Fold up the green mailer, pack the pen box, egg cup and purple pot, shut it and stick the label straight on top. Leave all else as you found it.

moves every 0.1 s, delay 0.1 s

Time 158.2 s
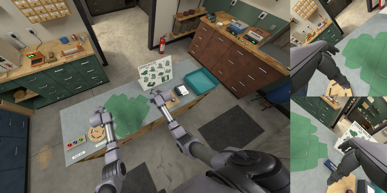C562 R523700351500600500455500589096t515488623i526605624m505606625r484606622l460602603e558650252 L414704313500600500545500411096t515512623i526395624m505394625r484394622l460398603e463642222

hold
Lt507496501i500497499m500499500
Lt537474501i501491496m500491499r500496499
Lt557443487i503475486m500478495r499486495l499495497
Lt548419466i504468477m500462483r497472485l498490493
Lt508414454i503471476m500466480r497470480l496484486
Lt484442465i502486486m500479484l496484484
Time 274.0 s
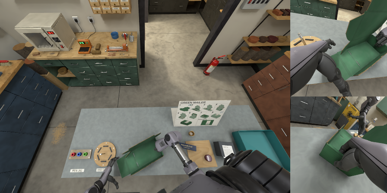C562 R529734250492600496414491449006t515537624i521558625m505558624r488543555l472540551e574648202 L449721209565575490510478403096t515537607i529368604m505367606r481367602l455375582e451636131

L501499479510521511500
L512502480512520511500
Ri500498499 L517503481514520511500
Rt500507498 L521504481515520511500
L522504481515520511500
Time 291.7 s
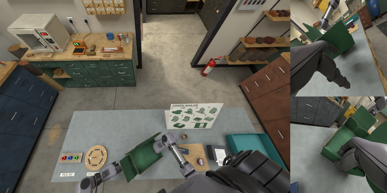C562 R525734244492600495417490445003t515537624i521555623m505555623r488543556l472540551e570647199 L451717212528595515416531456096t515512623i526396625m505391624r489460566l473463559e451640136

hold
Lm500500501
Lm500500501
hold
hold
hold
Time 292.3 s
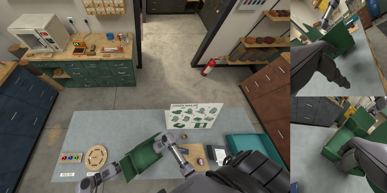C562 R525734244492600495417490445003t515537624i521556623m505555623r488543556l472540551e570647199 L451717212528595515416531456096t515512623i526396625m505394625r489460566l473463559e451640136

Rt507539478i499484493m500489496
Lm500499499
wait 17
Lm500498499
hold
Lm500498500
hold
hold
hold
hold
hold
hold
hold
hold
hold
Lm500499499
hold
hold
hold
Rt508540477i499484493
Lm500499500
hold
hold
hold
hold
hold
hold
Lm500498500
hold
Rt507536480i499486494m500491497 L499500499t500492502i500502501m500502500
Rt506530486i499490496m500495499 L497503495501498499500t500489502i499506501m500506500
Rt505525490i499493498m500498500 L495507491502497497500t500487501i499509500m500509500
Rt504521491i500494498m500499500 L493509488502497496500t500495500i499509500m500510500
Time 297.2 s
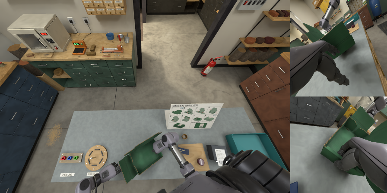C562 R525734244492600495417491444004t515537624i521557624m505556624r488543556l472540551e570647199 L450718210529594517418534454085t515501625i525403626m505400626r489460566l473463559e449639134

Rt504518493i500495498m500499500 L493508489503497496500t500497500i499508500m500510500
R498502498t503515494i500495498m500499500 L494508489503497496500t500496500i500504500m500505500
R497502497500500500500t503513496i500495499 L494509489502497496500t500499500i500499500m500499500
R496501497499500501500t502512496i500496499 L493508489502498496500t500494500i500501500m500501500r500500499l500500499
R496501497t502511496 L493508489502498496500t500491500i500504500m500504499r500500497l500500497
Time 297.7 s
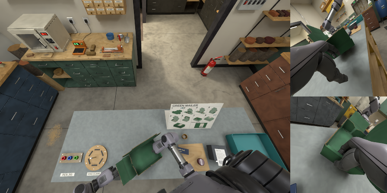C562 R524734244492600495417490445005t516538624i521558624m505558625r488543556l472540551e569647199 L447723205535591523423542452073t515497625i525409626m505408626r489460566l473463559e443637134

R496501498499500501500t502510497 L493509489502497496500t500491500
R496501498 L494508491502497497500t500503500i500500499m500501500r500500501l500500502
R496501498499500501500 L497504495i500498500l500500503
R496500498t501510497
R498500498500500501500i500496499 L500500500500500500500m500499500
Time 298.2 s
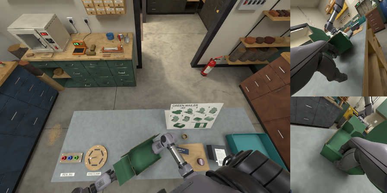C562 R522734243491599493418488445006t516538624i521559624m505558625r488543556l472540551e568647199 L445726201538588527427547450069t515495625i524410626m505411625r489460566l473463560e441637134

R500501499
R502502501t501509497m500498499 Lm500499500
R504502502501500499500 L500500500
R503502502t501508497
R502502501500500499500
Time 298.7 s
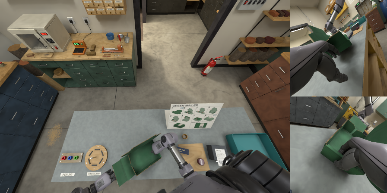C562 R523734243490599494417489445006t516539624i522559625m505559625r488543556l472540551e569647198 L445726201538588527427547450070t515496625i524410626m505411625r489460566l473462560e441637135

hold
hold
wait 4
R501500500t500505498i500497499m500498499 Lt500503500i500497500m500497500
R500498499t500501500i500499500m500499500 Lt500505500i500495500m500495500
R499497498500501500500t500501500i500501500m500501500
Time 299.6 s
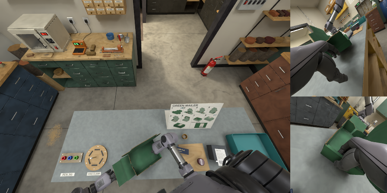C562 R523733243491599494417489445007t516537624i522559625m505559625r488543556l472540551e568647198 L445726201538588527427547450075t515498625i525408626m505408625r489460566l473462560e441637134

R498496498t501500500 Lm500497500
Ri500501500m500502500
Rt500499499i500502500
R500498500t500497499i500504500m500504500
R500496500499500501500t499491500i501507500m500507500r500498503l500499503
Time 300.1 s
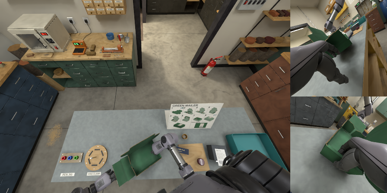C562 R523732242491599494417489445012t516535624i522562625m505562625r488543556l472540551e568646197 L445726201538588527427547450080t515501625i525406626m505405625r489460566l473462560e441637134

R500495500499500502500t499491500r500499505l500499504 L494502496499501502500
R500495500499500502500r500499505l500499504 L488505491497501504500
R499497499498501503500t500497500i500500501r500499505l500499504 L485506489497501505500
R499498499498501503500r500499504l500499504 L485506489497501505500
R499499500498501503500i500499500r500499504l500499503 L485505489497502505500
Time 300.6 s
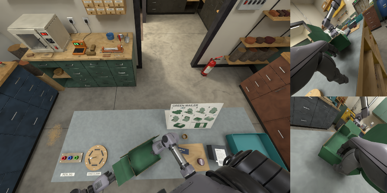C562 R522730242486599491417484447026t515526624i522568626m505568625r489541564l473539557e571646198 L439728196533592522423540450080t515501625i525406626m505405625r489460566l473462560e438636134

R499499500498501503500l500499502 L485504488497502505500
R499499500498500504500 L485503488497501504500
R499500499498500503500 L485503488497500504500
L484503488497501505500
L485502489497501504500
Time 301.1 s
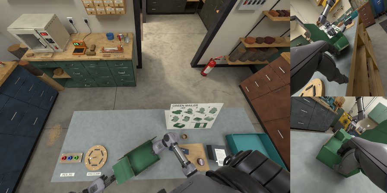C562 R521730242481598488418478448026t515526624i522567625m505568625r489541566l473538559e573647199 L430730189525595516419530449080t515501625i525406626m505405625r489460566l473462560e434633132

R501499500500500501500 L492501493
L497500498500500501500
hold
L500500500
hold
hold
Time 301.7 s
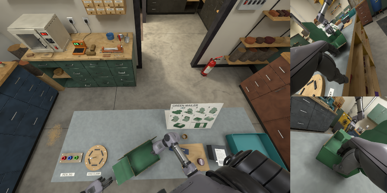C562 R522729242481597488418477448026t515526624i522567625m505568625r489541566l473538559e573647199 L428730188523596515418528449080t515501625i525406626m505405625r489460566l473462560e433632132

R499501500
hold
R499501500
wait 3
Lt505498501i500497499
Lt532479500i502484495m500491500r500501507l500500501
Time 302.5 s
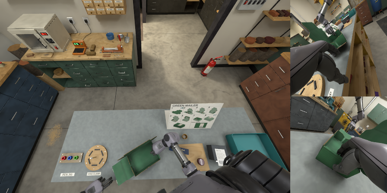C562 R521730242481597488418477448026t515526624i522567625m505568625r489541566l473538559e573647200 L428730188523596515418528449080t515501625i525405626m505405625r489460566l473462560e433632132

Lt553452487i503470488m500474497r500492533l501501513
Lt549429467i504463479m500460490r497451553l496478539
Lt514423454i504469477m500459482r492407530l487434536
Lt485441463m500475486r492411497l483420509
Lm500488490r495449480l488444488
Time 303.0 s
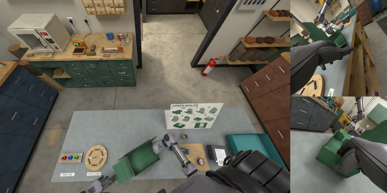C562 R521730242481597488418477448026t515526624i522567625m505568625r489541566l473538559e573647200 L428730188523596515418528449041t575416585i530361602m505358612r483389619l465418605e433632132

Lt487491496i500499499m500497498r498486490
Lt496503506i499507507m500519512r501507505l500498498
Lt495511513i498517515m500576515r505554518l505523513
Lt487517516i497522517m500603476r508594492l514565506
Lt478518512i497523515m500576441r507584451l516576472
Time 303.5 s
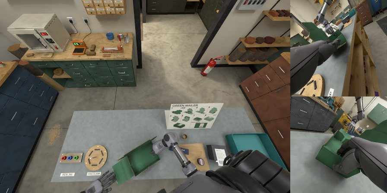C562 R521730242481597488418477448026t515526624i522567625m505568625r489541566l473538559e573647199 L428730188523596515418528449001t554405585i529370609m505408626r484399620l460398600e433632132

Lt482513507r503543444l510550452
Lt491507502i499508504l503516465
Lt497504502i500503501m500500494l500501488
Lr500499494l500500495
R501502501t500502500i500497500m500496500 L500503501500500499500t499501500l500499496
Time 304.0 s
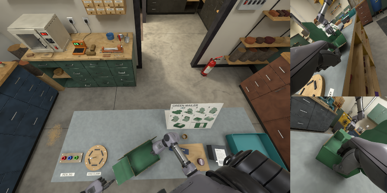C562 R521730242481597488418477448026t515526624i522567625m505568625r489541566l473538559e573647200 L428730188523596515418528449000t534422595i527389621m505460565r489464563l473465558e433632132

R503507502500501499500t500504500i500495500m500495500 L500508503501500498500t499500499r500498497
R503509503m500495500 L499511506502500497500r500499499
R501508501500500500500t500503501i500495500m500495500 L499512506502500496500
R500508500t500503501i500495500m500495500 L501510506502500496500
R501510500t500504500i500495500m500494500r500499502 L505508505502500497500
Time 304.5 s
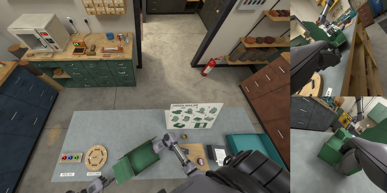C562 R522732242480597488418477448016t515530625i522561625m505561626r489541564l473538559e574647201 L428735190529594518420534450000t533422594i527390621m505460564r489462559l473464555e434638140

R501511500t500506500i499495500m500494500 L507507504502500497500
Rt500506500i500499500m500497500 L507506504502500497500
Rt500505500i500501500m500500499 L508498506
Rt500504498i500496499m500496498r500499504 L510487506499500501500
Rt501510496i499492498m500493497r500499502l500500498 L511478505498500502500
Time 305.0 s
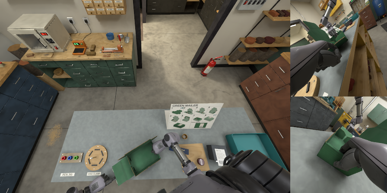C562 R522733242479597490418477448007t515536625i521558626m505557626r489541562l473538559e574647201 L432737193533592521422539451000t533422594i526390621m505460564r489462559l473464555e436639141

Rt501516494i499489497m500490496r500500499 L512475506498500503500
Rt501517493i499490496m500490495r500501498l500500497 L515475509499499503500
Rt501517494r500501498 L518477510
Rm500491496r500500498l500500498 L520479511i500500501
Rr500500499l500500498 L521483512
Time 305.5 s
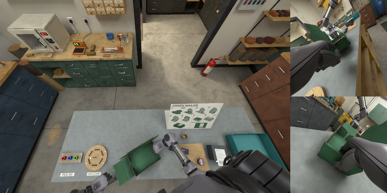C562 R522733243480597490418477448004t515536624i521555625m505554625r488543557l473538556e574647201 L440724197528594518420534450000t533422594i526390621m505460564r489462559l473464555e439633129

Rl500500498 L522486512
L523487513i500501500
Rl500501498 L518491510i500501500
L508496505
Li500498499
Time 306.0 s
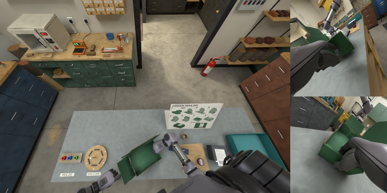C562 R523734243481598489417478448004t515535624i521555625m505554625r488543555l473538553e574648202 L451717204529594519421534450000t533422594i526392623m505460564r489462559l473464555e447634127

Rt502518494r500500501l500501499 L499500499
Li500497498
Li500496498
Rl500501499
L498500498
hold
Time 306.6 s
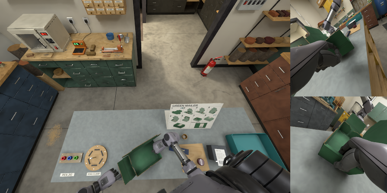C562 R523734243481598489417478448004t515535624i521554625m505554624r488543555l472540551e574648202 L451717204529594519421534450000t533422594i526390621m505460564r489462559l473464555e446634127

hold
hold
R499504497t501509498i500496499m500496499
R501502497t500499500i500499500m500499500r500500501
R502501498i500501500m500501500r500500499
R503499498r500500499 Li500499500
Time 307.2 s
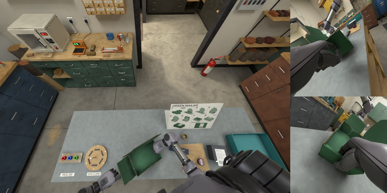C562 R523734243481597489417478448007t514532625i521554625m505554625r488543556l472540551e574648202 L451717204529594519421534450000t533422594i527389621m505460564r489462559l473464555e446634127

Rt501501500i500502500m500502500
R501498500t500500499i500502500 L497502499
R500495501t500496499i500505500m500505500r500500501 L486508492
R500492500t500492499i501509500m500510500r500499505l500499504 L476516485500501500500
R498493499t500493500i501510500m500511500l501497505 L471522483i500501500
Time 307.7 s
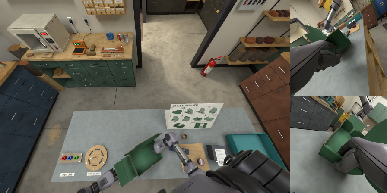C562 R524732242481597488417478448014t515530624i522559625m505558625r488543555l472540551e575647201 L447719201529594519421534450000t533422594i527389621m505460564r489462559l473464555e442633128

R498494500t500497500r500499505l501498506 L474524486
R499495500r500499505l500499504 L478525488501500498500
R499494499r500499505l500500503 L480526489501500497500
R499489499498502503500r500499504l500500502 L484523492
R500484499496504507500i500501501 L489518494500500500500
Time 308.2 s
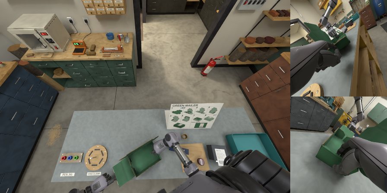C562 R523728242481597488417477449028t515525624i522568625m505568625r489541564l473538559e576646199 L434733194532593520421538451000t533422594i526390621m505460564r489462559l473464555e436638139

R502481500495507510500 L495511496
R500479500494510512500t500501500i500499500m500499500
R492482493495517512500t500504501i500496500m500496501
R483488487497523510500t501509498i500494498m500497499l500500499
R478494483498527509500t501500500i500499500m500499500l500500501
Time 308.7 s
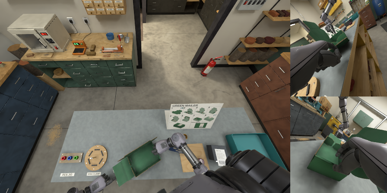C562 R520718240460591486415458470023t515528624i522566625m505566625r489540566l473538559e587641194 L432737193532593520421538451000t533422594i526390621m505460564r489462559l473464555e436639142

R477500483499528508500t500499500i500501500m500499500l500500501
R476510484500528507500t501511497i500495499m500494498r500500499l500500499
R477517485500526506500t499499500i500499500m500499500r500500501l500500499
R487512491500516503500t500501500i500499500m500499500r500500501
R496505496t499494502i500503501m500503502l500500501
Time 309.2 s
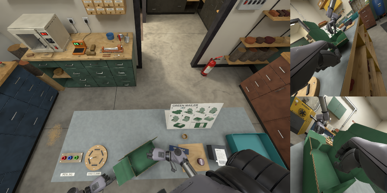C562 R507721232447584508417446513014t515533623i522562625m505562624r489540566l473538559e580634180 L432736192531593520421537451000t533422594i526390621m505460564r489462559l473464555e436639142

Rm500502501
hold
hold
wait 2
L500500501
hold
